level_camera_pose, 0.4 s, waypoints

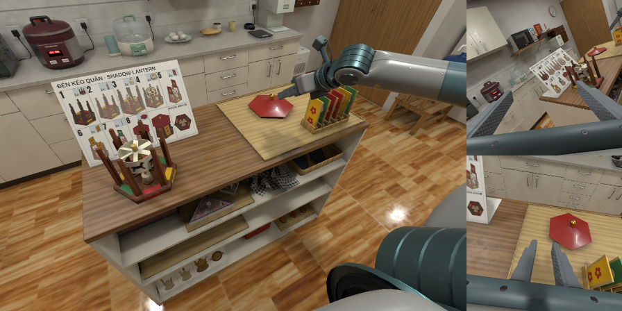R 179 360 659, -36 64 68, 89 1 46, 30. L -611 290 64, 24 7 97, 92 32 -25, 128. Base. Head -28 45. Camera 583, 0 70 71, 100 0 0
R545590415464564568589501546030 L347573266524507597592532475128 B500500500 E500500

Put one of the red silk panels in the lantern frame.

R584592434464563569589501546030
